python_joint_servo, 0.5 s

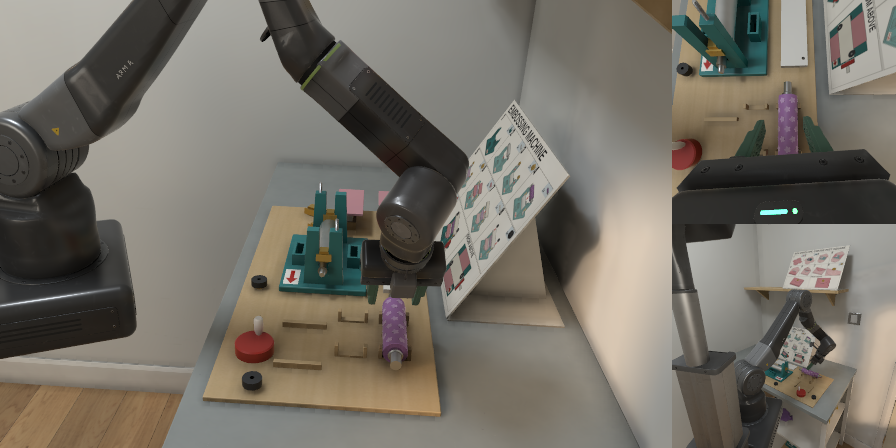R joints 33 55 73 33 64 59, 535 -240 88, 17 48 -86, 94 -33 0, 54. Torso joints 504. Base. Camera 153 -971 600, 33 84 -44, 94 -35 3
arm.servo_j([0.572, 0.961, 1.276, 0.581, 1.115, 1.023])
arm.gripper.move(0.054)
torso.move(0.504)
base.move(0.000, 0.000, 0.000)

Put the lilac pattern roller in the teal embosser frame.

arm.servo_j([0.604, 0.998, 1.262, 0.619, 1.087, 1.030])
